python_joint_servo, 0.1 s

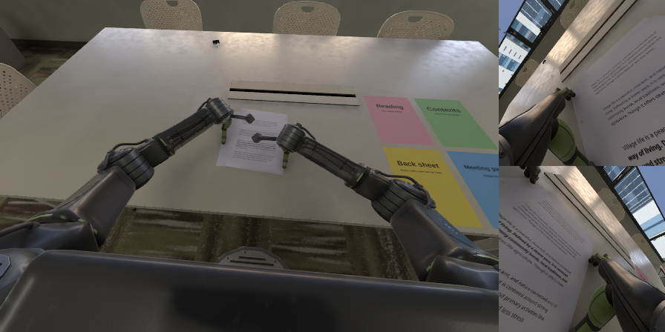R joints 47 22 -66 90 14 -83 62, 542 -105 744, 1 -14 -99, 99 -10 2, 96, tips 15 -37 105, 21 129 107, 4 130 108, -13 131 105, -31 125 83. L joints 53 20 -61 67 22 -64 42, 636 146 745, 2 14 -99, -100 3 -2, 96, tips 15 37 105, 21 -129 107, 4 -131 108, -13 -131 104, -31 -125 83. Torso joints 371. Base. Head 5 58. Camera 90 6 1325, 53 4 -84, 8 -100 0
right.servo_j([0.828, 0.387, -1.156, 1.571, 0.237, -1.450, 1.087])
right.gripper.move(0.096)
right.move_thumb(0.015, -0.037, 0.105)
right.move_index(0.021, 0.129, 0.107)
right.move_middle(0.004, 0.130, 0.108)
right.move_ring(-0.013, 0.131, 0.105)
right.move_little(-0.031, 0.125, 0.083)
left.servo_j([0.930, 0.342, -1.059, 1.178, 0.384, -1.118, 0.737])
left.gripper.move(0.096)
left.move_thumb(0.015, 0.037, 0.105)
left.move_index(0.021, -0.129, 0.107)
left.move_middle(0.004, -0.131, 0.108)
left.move_ring(-0.013, -0.131, 0.104)
left.move_little(-0.031, -0.125, 0.083)
torso.move(0.371)
base.move(0.000, 0.000, 0.000)
head.move(0.080, 1.005)

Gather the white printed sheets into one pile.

right.servo_j([0.821, 0.383, -1.164, 1.564, 0.220, -1.443, 1.100])
right.move_thumb(0.019, -0.035, 0.106)
right.move_index(0.022, 0.128, 0.108)
right.move_little(-0.031, 0.125, 0.084)
left.servo_j([0.930, 0.304, -1.069, 1.153, 0.364, -1.104, 0.739])
left.move_thumb(0.019, 0.035, 0.106)
left.move_index(0.021, -0.130, 0.107)
left.move_middle(0.004, -0.130, 0.108)
left.move_ring(-0.013, -0.130, 0.105)
head.move(0.079, 1.003)
